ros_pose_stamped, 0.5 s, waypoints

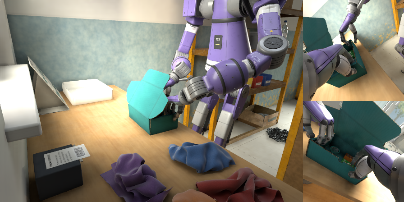R 377 -54 817, 27 0 -96, 96 -2 27, 24, tips 15 28 125, 21 66 126, 4 66 126, -13 67 121. L 408 102 803, 0 -21 -98, 2 98 -21, 4, tips 10 -35 124, 20 -53 125, 3 -54 125, -13 -56 121. Base. Camera 932 722 1155, -51 -79 -33, -84 54 2
right_pose: {position: {x: 0.3774, y: -0.0535, z: 0.8171}, orientation: {x: 0.708, y: 0.693, z: 0.096, w: 0.097}}
right_gripper: {position: 0.0236}
right_thumb: {thumb_x: 0.0151, thumb_y: 0.0275, thumb_z: 0.1245}
right_index: {index_x: 0.0213, index_y: 0.0661, index_z: 0.1258}
right_middle: {middle_x: 0.0039, middle_y: 0.0662, middle_z: 0.1259}
right_ring: {ring_x: -0.0129, ring_y: 0.0670, ring_z: 0.1213}
left_pose: {position: {x: 0.4080, y: 0.1023, z: 0.8032}, orientation: {x: 0.010, y: 0.994, z: -0.104, w: 0.001}}
left_gripper: {position: 0.0039}
left_thumb: {thumb_x: 0.0105, thumb_y: -0.0348, thumb_z: 0.1240}
left_index: {index_x: 0.0196, index_y: -0.0533, index_z: 0.1250}
left_middle: {middle_x: 0.0032, middle_y: -0.0542, middle_z: 0.1254}
left_ring: {ring_x: -0.0130, ring_y: -0.0558, ring_z: 0.1212}
base: {forward: 0.0000, left: 0.0000, turn_left: 0.000}

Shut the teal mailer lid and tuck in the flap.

right_pose: {position: {x: 0.3907, y: -0.0301, z: 0.8633}, orientation: {x: 0.699, y: 0.656, z: 0.194, w: 0.206}}
right_gripper: {position: 0.0098}
right_thumb: {thumb_x: 0.0152, thumb_y: 0.0372, thumb_z: 0.1221}
right_index: {index_x: 0.0213, index_y: 0.0586, index_z: 0.1243}
right_middle: {middle_x: 0.0039, middle_y: 0.0607, middle_z: 0.1243}
right_ring: {ring_x: -0.0129, ring_y: 0.0623, ring_z: 0.1213}
left_pose: {position: {x: 0.4075, y: 0.1028, z: 0.8000}, orientation: {x: 0.010, y: 0.994, z: -0.105, w: 0.001}}
left_gripper: {position: 0.0000}
left_thumb: {thumb_x: 0.0173, thumb_y: -0.0642, thumb_z: 0.1123}
left_index: {index_x: 0.0202, index_y: -0.0387, index_z: 0.1181}
left_middle: {middle_x: 0.0046, middle_y: -0.0434, middle_z: 0.1195}
left_ring: {ring_x: -0.0120, ring_y: -0.0499, ring_z: 0.1183}
base: {forward: 0.0001, left: -0.0001, turn_left: 0.000}
